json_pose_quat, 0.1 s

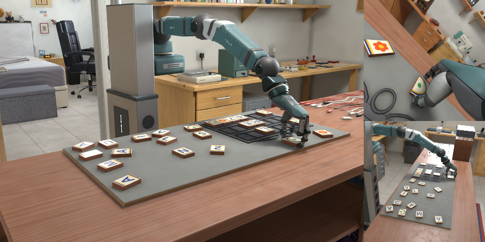R 10 -787 27, -4 0 -100, -3 -100 0, 34, tips 15 12 124, 15 77 125, 7 44 71. Base. Camera -915 -1414 384, 59 76 -27, 79 -62 -1
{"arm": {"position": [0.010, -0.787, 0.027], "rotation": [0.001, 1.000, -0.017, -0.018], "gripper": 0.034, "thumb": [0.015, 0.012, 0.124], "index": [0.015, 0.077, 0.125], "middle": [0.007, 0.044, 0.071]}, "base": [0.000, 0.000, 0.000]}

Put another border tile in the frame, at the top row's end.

{"arm": {"rotation": [0.001, 1.000, -0.018, -0.019], "gripper": 0.019, "thumb": [0.016, 0.033, 0.121], "index": [0.017, 0.056, 0.121], "middle": [0.007, 0.044, 0.068]}}
